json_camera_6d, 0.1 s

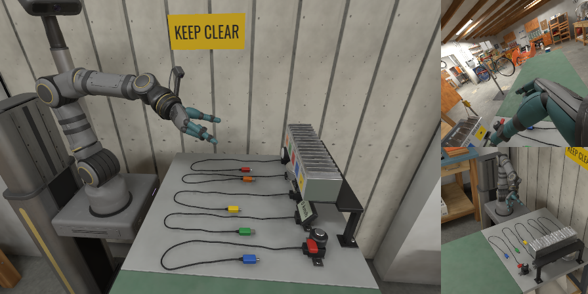R -12 -38 530, 94 32 14, -7 56 -83, 60, tips 13 -11 103, 13 88 104, 5 37 63. Base. Camera 536, -2 -87 -50
{"arm": {"position": [-0.012, -0.038, 0.530], "rotation": [0.342, -0.763, -0.548, -0.071, 0.560, -0.825], "gripper": 0.060, "thumb": [0.013, -0.011, 0.103], "index": [0.013, 0.088, 0.104], "middle": [0.005, 0.037, 0.063]}, "base": [0.000, 0.000, 0.000]}

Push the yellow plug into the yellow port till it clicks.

{"arm": {"position": [-0.028, 0.042, 0.619], "rotation": [0.673, -0.602, -0.430, -0.078, 0.521, -0.850], "gripper": 0.060, "thumb": [0.013, -0.010, 0.103], "index": [0.013, 0.089, 0.104], "middle": [0.005, 0.036, 0.063]}, "base": [0.000, 0.000, 0.000]}
